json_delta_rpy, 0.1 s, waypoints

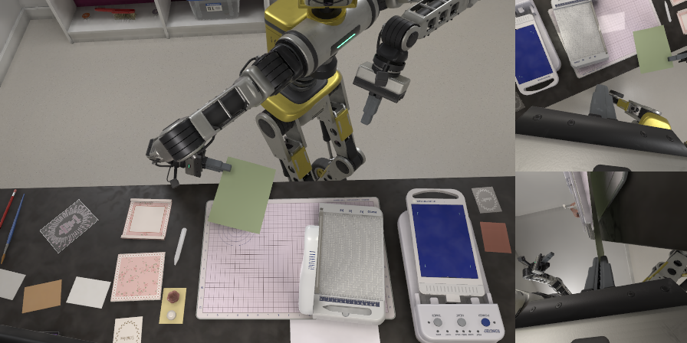R 44 -416 39, 82 53 -21, -16 -12 -98, 2. L 316 -163 266, 8 -45 -89, -99 -17 -1, 0. Camera 655 -760 1098, -43 32 -84, 69 72 -8

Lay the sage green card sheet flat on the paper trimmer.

{"right": {"position": {"x": 9.7, "y": -5.0, "z": 39.3}, "rotation": {"roll": -8.4, "pitch": -11.1, "yaw": 2.9}, "grip": 0.00}, "left": {"position": {"x": 0.1, "y": -0.1, "z": -0.1}}}
